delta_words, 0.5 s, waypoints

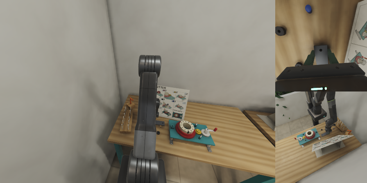R 135 717 550, 0 100 0, 19 0 98, 43. Base. Camera 1562, 0 57 82, 100 0 0

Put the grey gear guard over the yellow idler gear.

R right 18 up 81 near 5 cw 7 close 10 B500500500
